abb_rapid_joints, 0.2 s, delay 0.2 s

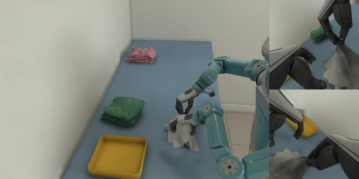R joints 56 66 -49 139 44 -77 64, 454 -226 133, 8 11 -99, 99 6 9, 0, tips 15 36 125, 22 50 125, 5 50 125. L joints 74 5 -77 105 28 -83 74, 468 -121 107, 4 -21 -98, -94 33 -11, 67, tips 15 -6 124, 21 -88 126, 4 -88 125. Torso joints 250. Base. Camera 659 904 966, 3 -86 -52, -100 -1 -4
T_ROB_R: MoveAbsJ [55.9,66.1,-48.8,139.2,44.3,-76.9,64.1], vmax, fine, tool0;
T_ROB_R: g_MoveTo 0.0;
T_ROB_R: Set_thumb [14.9,35.8,124.9];
T_ROB_R: Set_index [21.7,49.9,125.5];
T_ROB_R: Set_middle [4.8,50.4,125.3];
T_ROB_L: MoveAbsJ [73.5,5.5,-76.9,105.1,27.8,-82.5,73.7], vmax, fine, tool0;
T_ROB_L: g_MoveTo 67.3;
T_ROB_L: Set_thumb [15.0,-5.6,124.3];
T_ROB_L: Set_index [21.1,-87.9,125.6];
T_ROB_L: Set_middle [3.9,-87.9,125.4];
Set_torso [250.3];
Set_base [0.0,0.0,0.0];

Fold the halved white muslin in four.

T_ROB_R: Set_thumb [20.1,72.7,106.0];
T_ROB_R: Set_index [17.9,25.9,112.5];
T_ROB_R: Set_middle [5.3,39.2,119.3];
T_ROB_L: Set_thumb [14.7,-5.6,124.1];
T_ROB_L: Set_index [20.6,-87.5,125.3];
T_ROB_L: Set_middle [4.3,-87.2,125.6];
Set_base [0.1,-0.1,0.0];
